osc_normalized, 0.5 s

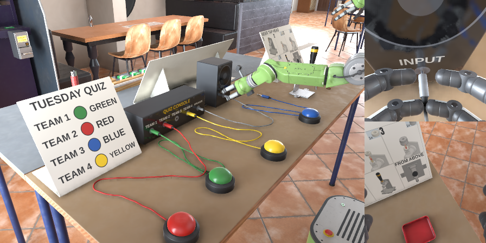R 437 -522 356, 64 -30 -71, -43 -90 0, 126, tips 18 -74 147, 18 74 147, -18 74 147, -18 -74 147. L 677 242 54, 77 -11 -63, -14 -99 0, 18, tips 18 17 131, 18 -17 130, -18 -9 130, -18 9 131. Base. Camera 16 1352 546, 58 -68 -44, -76 -65 0

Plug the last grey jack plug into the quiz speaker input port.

[-0.006, 0.000, 0.002, 0.000, 0.000, 0.000, -1.00, 0.000, 0.000, 0.000, 0.000, 0.000, 0.000, 0.000, 0.000, 0.000, 0.000, 0.000, 0.000, 0.092, 0.001, 0.002, 0.000, 0.000, 0.000, 0.71, 0.000, 0.000, 0.000, 0.000, 0.000, 0.000, 0.000, 0.000, 0.000, 0.000, 0.000, 0.000, 0.000, 0.000, 0.000]
